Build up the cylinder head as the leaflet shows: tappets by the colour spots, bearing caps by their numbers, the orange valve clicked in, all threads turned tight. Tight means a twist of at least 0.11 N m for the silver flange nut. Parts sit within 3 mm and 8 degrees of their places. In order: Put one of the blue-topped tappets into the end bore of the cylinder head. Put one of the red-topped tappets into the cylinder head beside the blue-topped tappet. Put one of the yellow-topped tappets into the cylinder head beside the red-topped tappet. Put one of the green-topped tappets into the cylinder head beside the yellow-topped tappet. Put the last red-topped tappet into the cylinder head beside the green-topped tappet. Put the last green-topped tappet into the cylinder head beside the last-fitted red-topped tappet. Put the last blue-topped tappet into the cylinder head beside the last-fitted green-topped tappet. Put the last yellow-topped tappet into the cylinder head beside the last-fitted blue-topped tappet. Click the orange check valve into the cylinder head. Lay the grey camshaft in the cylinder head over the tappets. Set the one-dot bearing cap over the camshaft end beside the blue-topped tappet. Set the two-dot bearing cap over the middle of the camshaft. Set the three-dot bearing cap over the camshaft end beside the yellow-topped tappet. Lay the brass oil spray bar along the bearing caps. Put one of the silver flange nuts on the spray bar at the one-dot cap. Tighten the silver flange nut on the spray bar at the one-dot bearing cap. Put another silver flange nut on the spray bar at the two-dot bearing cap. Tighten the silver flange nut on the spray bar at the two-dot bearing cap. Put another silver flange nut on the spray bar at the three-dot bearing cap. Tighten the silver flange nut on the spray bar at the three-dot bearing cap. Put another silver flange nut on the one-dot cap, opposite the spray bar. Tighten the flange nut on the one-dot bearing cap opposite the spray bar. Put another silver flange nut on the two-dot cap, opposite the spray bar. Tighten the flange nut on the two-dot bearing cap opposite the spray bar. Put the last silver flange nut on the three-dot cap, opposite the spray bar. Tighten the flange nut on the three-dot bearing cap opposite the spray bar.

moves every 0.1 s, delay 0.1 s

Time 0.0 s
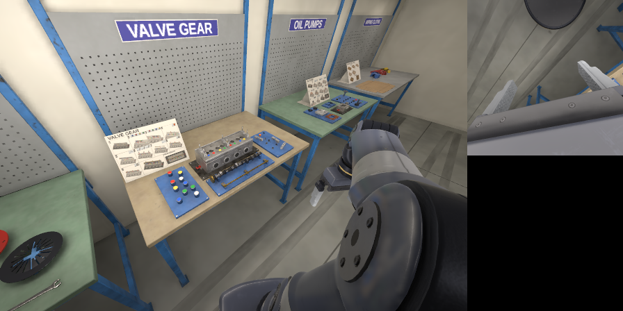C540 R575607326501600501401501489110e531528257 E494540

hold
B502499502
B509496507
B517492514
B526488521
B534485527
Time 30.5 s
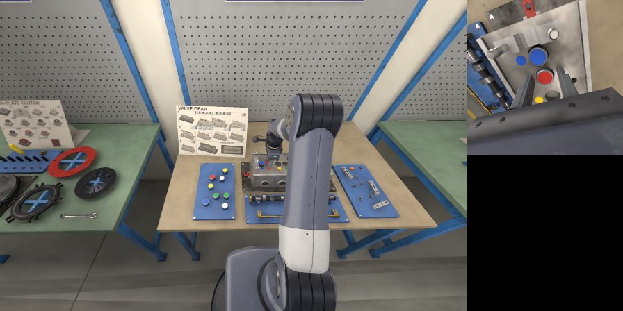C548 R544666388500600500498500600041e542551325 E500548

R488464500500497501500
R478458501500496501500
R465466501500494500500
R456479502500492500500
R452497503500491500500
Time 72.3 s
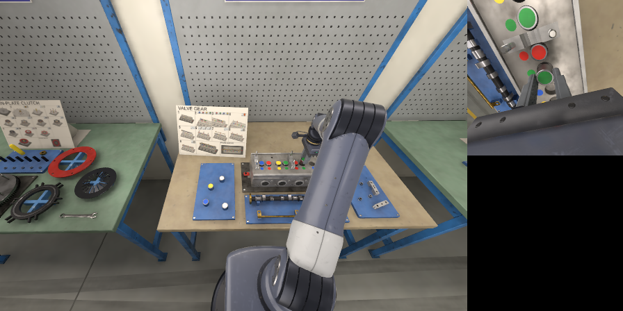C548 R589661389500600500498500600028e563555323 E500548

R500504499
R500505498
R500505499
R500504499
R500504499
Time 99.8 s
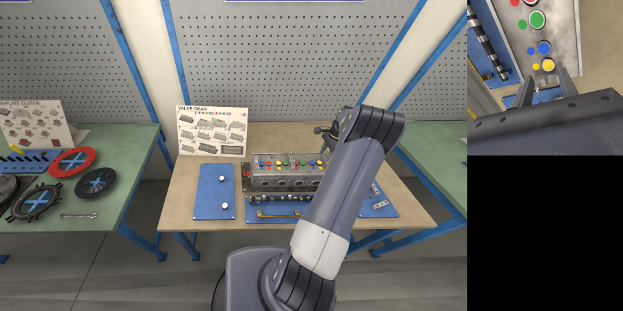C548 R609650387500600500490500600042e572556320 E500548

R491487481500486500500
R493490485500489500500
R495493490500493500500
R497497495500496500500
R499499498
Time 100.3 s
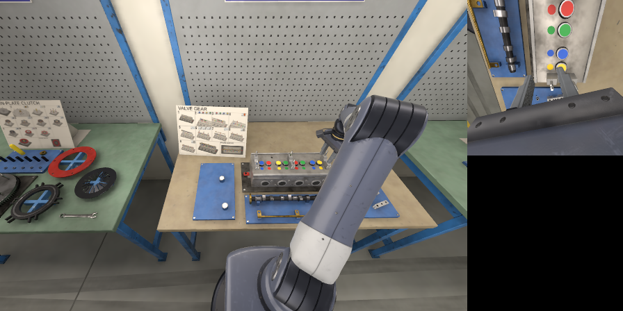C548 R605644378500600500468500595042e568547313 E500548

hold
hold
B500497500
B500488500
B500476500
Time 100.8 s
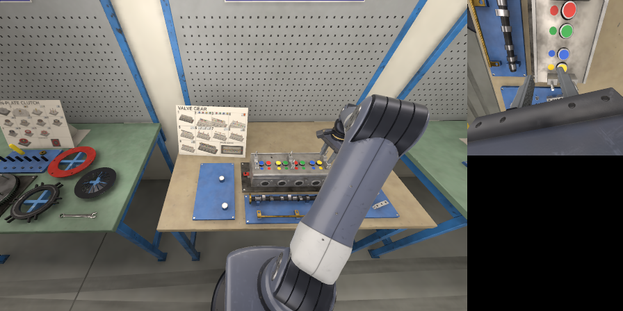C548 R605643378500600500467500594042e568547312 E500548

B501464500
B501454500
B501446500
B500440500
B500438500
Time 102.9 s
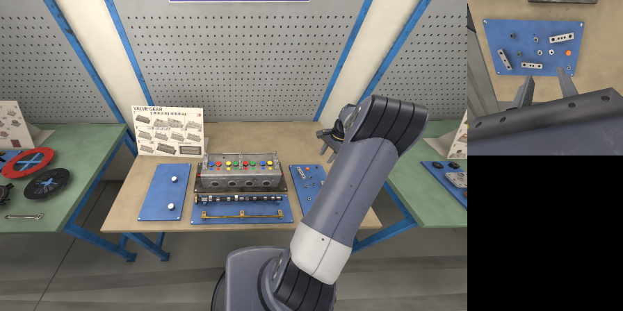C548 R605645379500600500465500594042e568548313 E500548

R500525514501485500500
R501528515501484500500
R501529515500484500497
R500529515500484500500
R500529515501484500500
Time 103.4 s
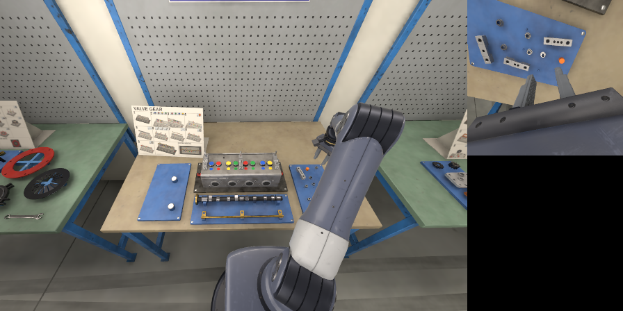C548 R606659386500600500441500581036e571558322 E500548

R501529515501483500500
R501529515501483500496
R500527515500484500500
R500525513500486500500
R500519510501489500500
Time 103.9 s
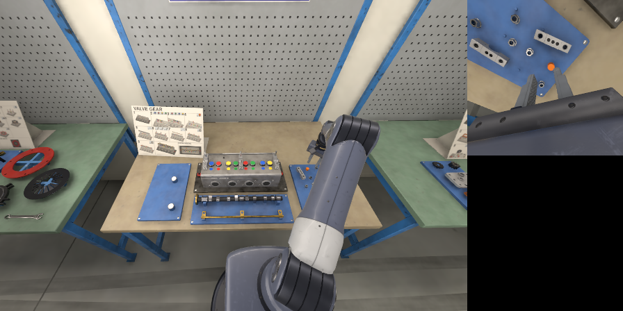C548 R606675395500600499419500559032e574571331 E500548

R500513506501492500500
R500506503
hold
hold
hold
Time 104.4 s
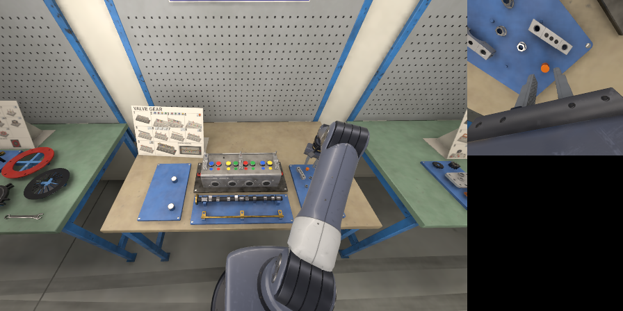C548 R606682399500600500412500548032e575578334 E500548

R500510499
R499520499
R499521498
R500517499
R500510499
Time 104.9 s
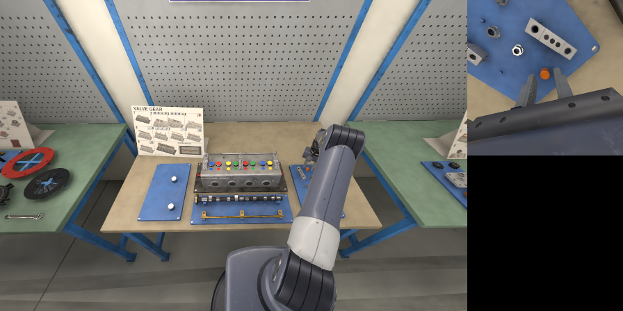C548 R606689398500600500412500548032e576582336 E500548

R500504499
hold
hold
R499499499500500499468
hold
hold
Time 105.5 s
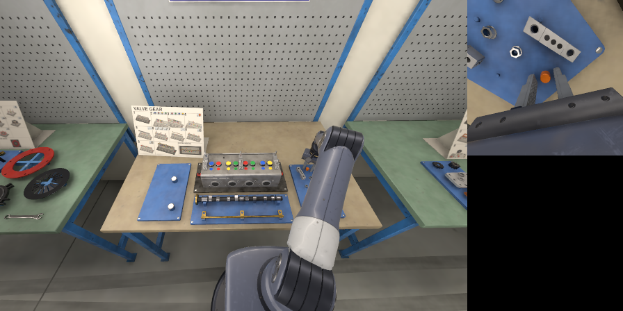C548 R606692399500600500412500548032e576583337 E500548

hold
hold
hold
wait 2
R500487499
R499474499
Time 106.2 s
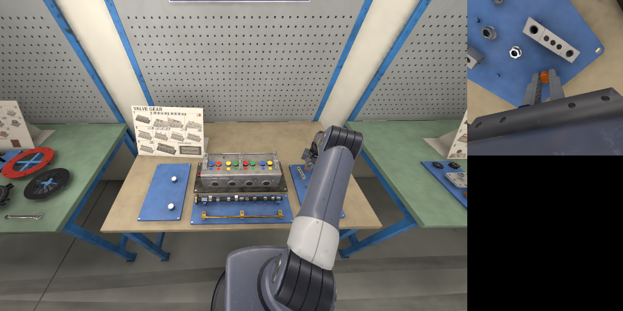C548 R606692399500600500412500548015e576583337 E500548

R491462499500499500500
R482457499500497501500
R471458500500496500500
R462462500500495500500
R458465499500495500500
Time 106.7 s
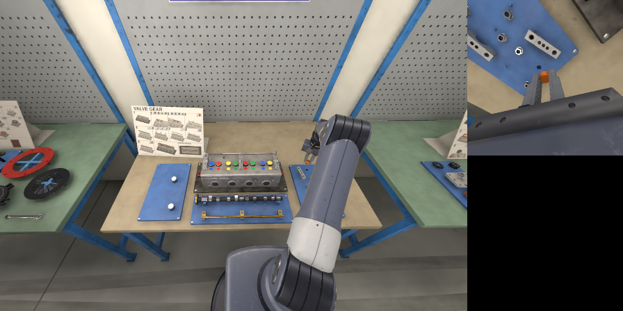C548 R598672399500600500411500545015e569569332 E500548

R459465499500495501500
R459465499499495501500
R458465499499495500500
R458466500500495500500
R458469500500495500500
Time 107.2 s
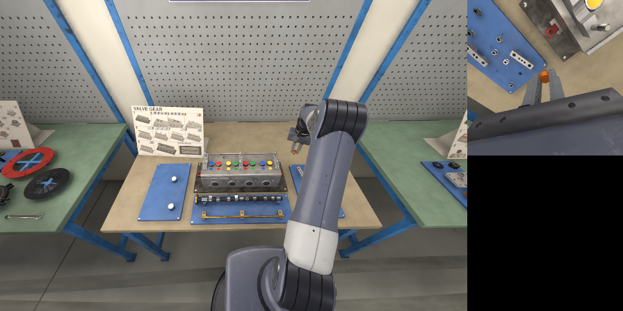C548 R575653398500600500407500536015e556555326 E500548

R454476500500494501500
R450485499500493501500
R448493499500493500500
R446497500500493500500
R447499500500494500500
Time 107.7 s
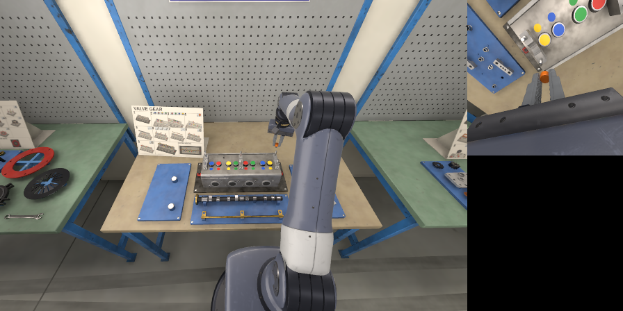C548 R549643399500600500403500525015e543549322 E500548

R448499499500494501500
R447499499500493501500
R447500500500493500500
R448500500500493500500
R448501499500493501500
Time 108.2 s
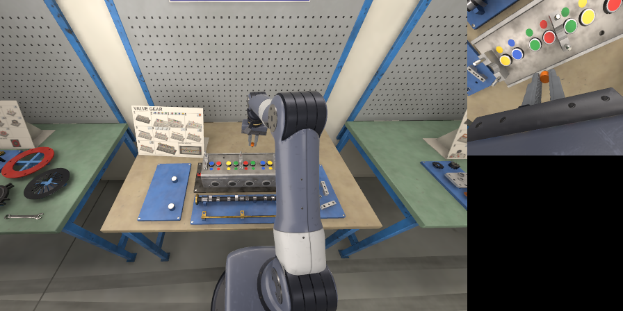C548 R519642399501600500401501513015e530549322 E500548

R450507499500494501500
R453516499500494500500
R459526500501495500500
R467532500501496501500
R480530499500497501500
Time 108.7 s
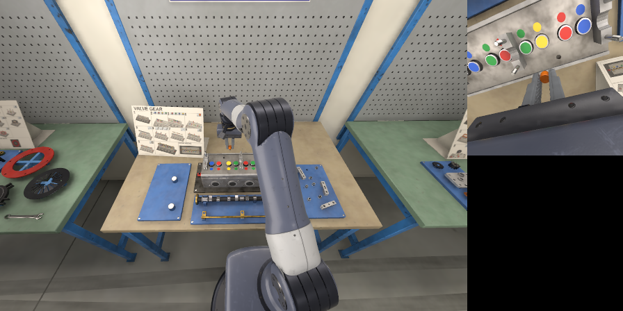C548 R492650399501600500400501501015e517556326 E500548

R490523499
R497511499
R500502499
hold
hold
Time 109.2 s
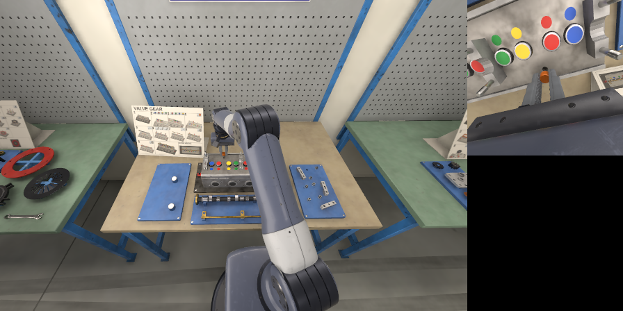C548 R486660399500600500400500498015e513562329 E500548

hold
hold
R503499498
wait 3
R501500499
R500502499
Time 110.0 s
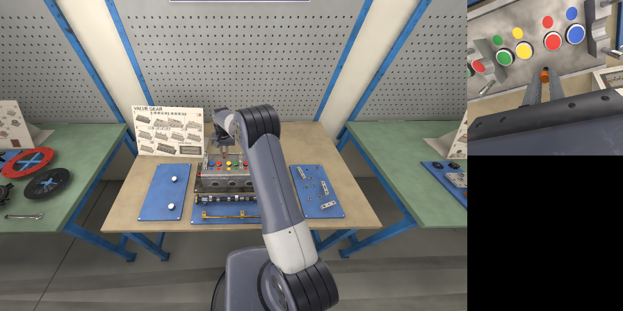C548 R486660398500600500400500498015e513561329 E500548

R500504499
R500505499
R501505498
R501504498
R501504499
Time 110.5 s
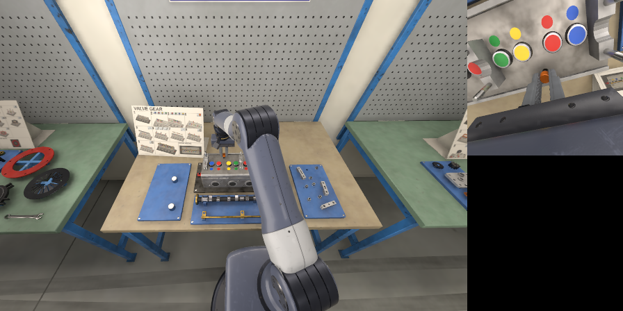C548 R486663398500600500400500498015e513563329 E500548

R501504499
R502505499
R502506499
R502507499
R502508499
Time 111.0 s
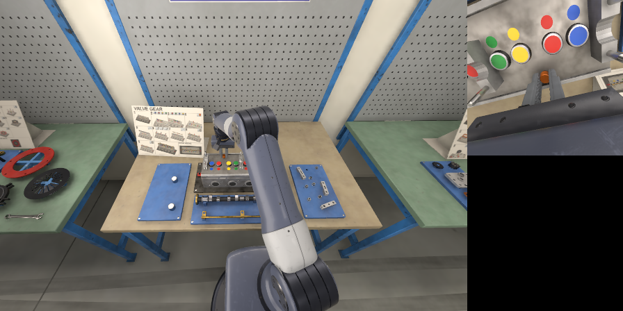C548 R486665399500600500400500498015e512563330 E500548

R502510499
R502511498
R502512498
hold
hold
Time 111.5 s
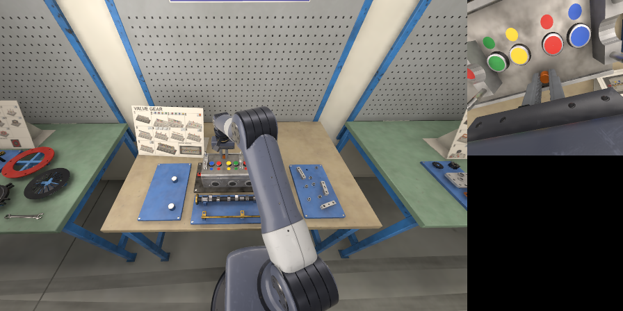C548 R486666399500600500400500498015e512564331 E500548

R502505499
R502502499
R502499499
R502497499
R502496499
hold
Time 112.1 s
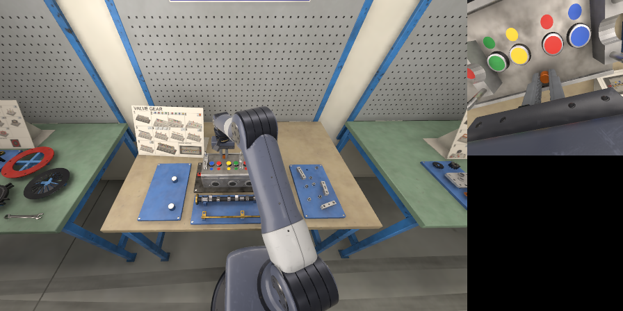C548 R486666398500600500400500498015e512564330 E500548

hold
hold
R502496499500500500515
hold
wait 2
R500498498500499500500
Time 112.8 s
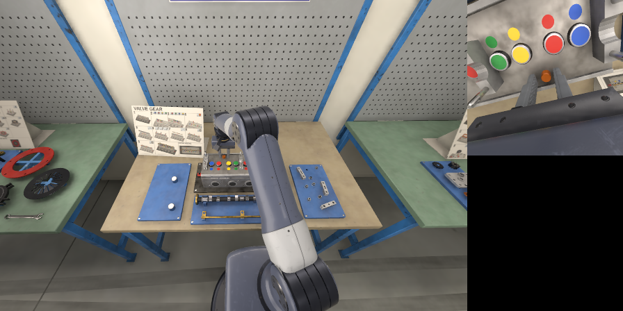C548 R486665398500600500400500498030e512564330 E500548

R502491494500496500500
R504483489499492501500
R507486481498483503500
R509495474497476503505
R510499469497473503500
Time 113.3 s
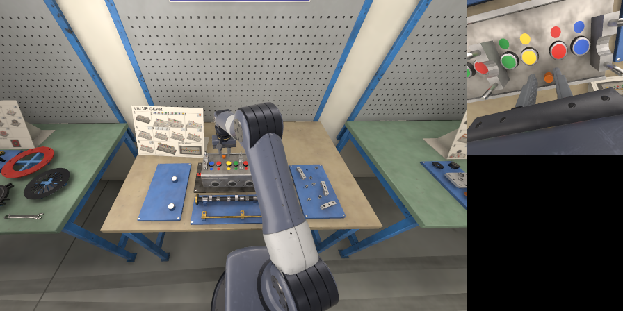C548 R488661394498600498401498483030e514558327 E500548

R510499468497471504504
R511498468496471504500
R511498468496471504500
R512499467496471504500
R512499467496471504504
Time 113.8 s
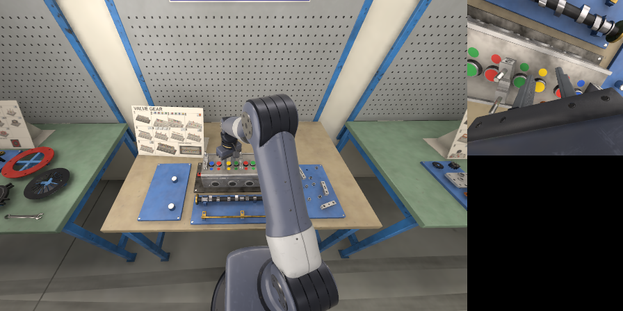C548 R493660377495599490425490435038e518550320 E500548

R511499468496471503500
R512499468496471503500
R512499467496471504500
R512502469496472504504
R510515473497475503500
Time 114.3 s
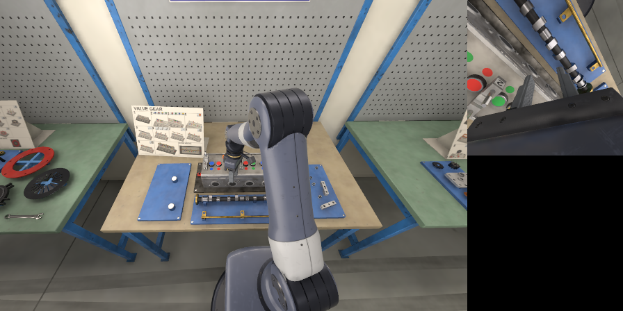C548 R499660360497598480471480406042e521544314 E500548

R508528478497480502500
R505529486498488501500
R503523493499495501500
R502513497
hold
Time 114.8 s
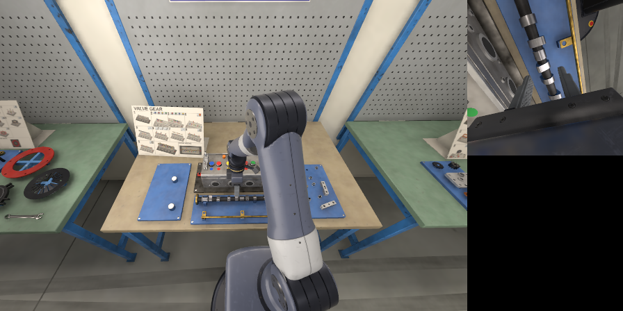C548 R503672350500597475502475403046e519547317 E500548

R501499500501500500500
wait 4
R500500499
hold
hold
hold
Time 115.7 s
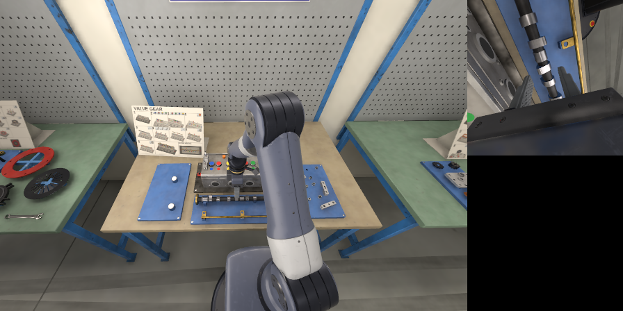C548 R503674350500597476502476403046e519548318 E500548

R501509498
R501519496500499500500
R501525494
R501525493
R501521494
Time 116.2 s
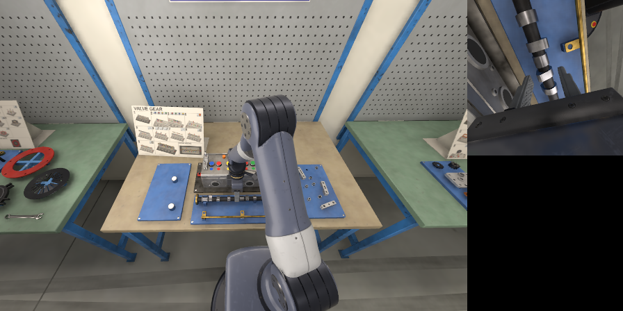C548 R503683348501597476503476403046e517552322 E500548

R500515496
R500509497
hold
hold
R501499500500500500460
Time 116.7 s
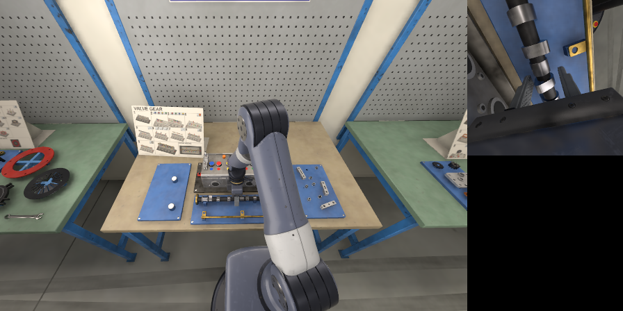C548 R503689347501597476503476403046e516556325 E500548

R501500500500500500460
R501500499500500500460
R501499499500500500467
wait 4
R501497500
R501494500
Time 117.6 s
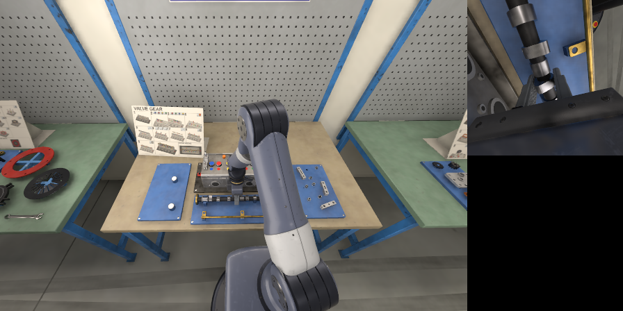C548 R503689347501597475503475403029e516556325 E500548

R501491500
R500487500
R500481499
R501476499
R501466501
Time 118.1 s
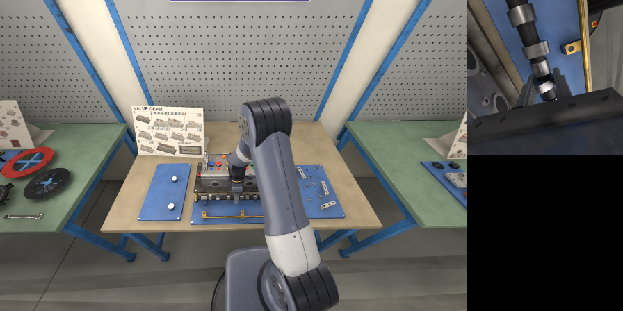C548 R503684346501597476503476403030e516554323 E500548

R501460502
R501457502
R501456502
R500453503
R500452505
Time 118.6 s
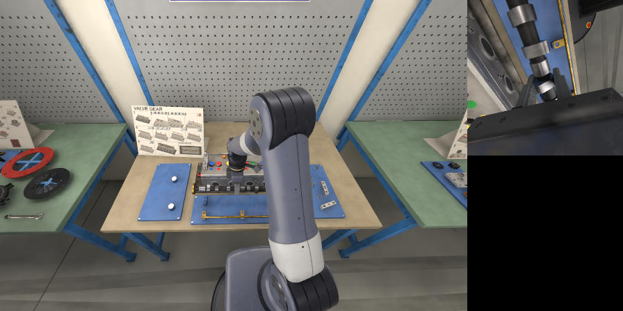C548 R503664348501597476503476403030e520543312 E500548

R500453511
R501457518
R501466528
R500476537
R500487542
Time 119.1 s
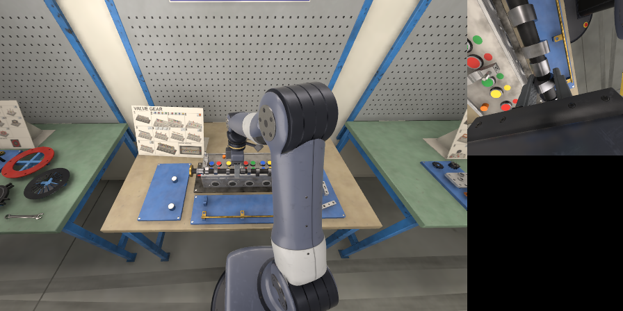C548 R503644358501597476503475403030e524538305 E500548

R500494544
R500496542
R500496539
R500496534
R501496528
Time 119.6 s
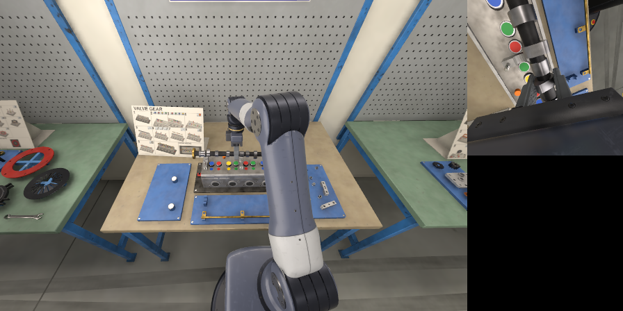C548 R502643380501597475503475403029e522549320 E500548

R501496522
R501495516
R500494508
hold
hold
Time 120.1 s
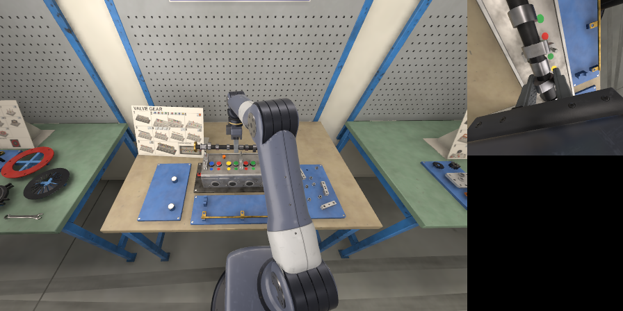C548 R502643390501597475502475403029e522557327 E500548

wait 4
R502494498
hold
hold
hold
R501501496498500500500
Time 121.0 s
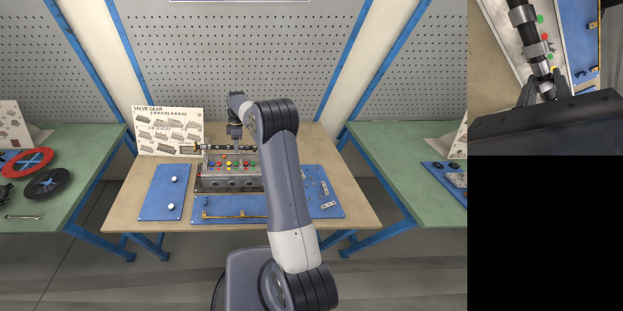C548 R502643389501597476502476403029e522556327 E500548

R502509493496500500500
R502514492496500500500
R502513493497500500500
R502510494497500500500
R502509496
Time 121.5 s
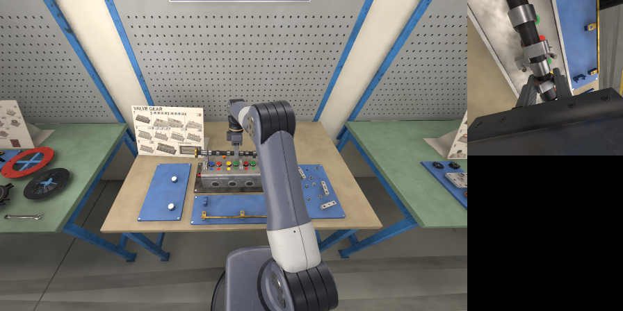C548 R502651386501595470503470405029e521559329 E500548

R502509498
R501508499
R501505499
R501503499
R501501499
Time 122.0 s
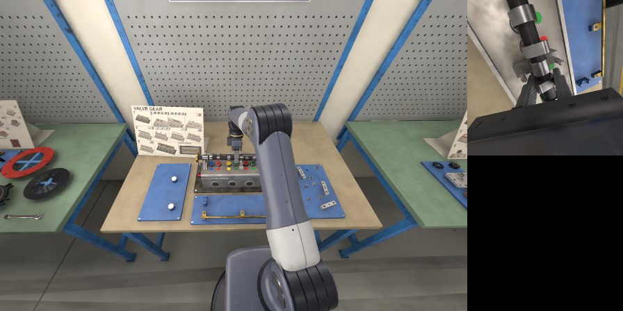C548 R502659386501595469503469405029e521562331 E500548

R501500500
R501500500
R501500499
R501500499
R501500499
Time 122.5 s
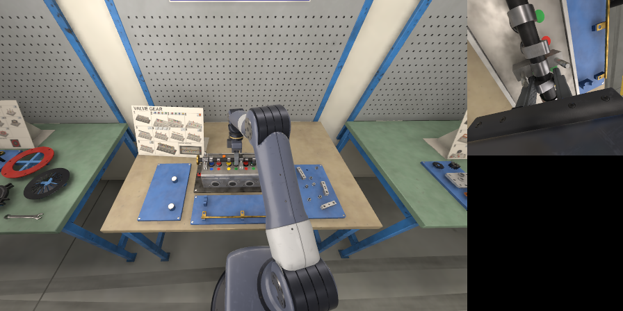C548 R502662386501595469503469405030e520564332 E500548

R501498499
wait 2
R501496499
R501500498500500501514
R501499498
hold
